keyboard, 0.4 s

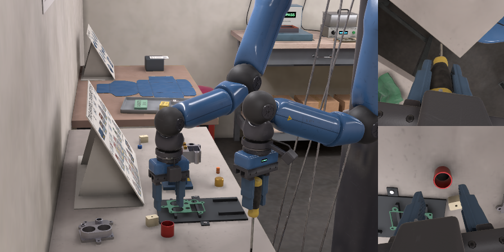R -40 656 1429, 0 100 1, -92 1 -40, 52. L 161 569 1261, 0 100 0, 79 0 61, 29. Base. Camera 746, 1 30 96, 100 -2 0

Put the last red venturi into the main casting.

R> a2 f9 s3 e1 L> x29
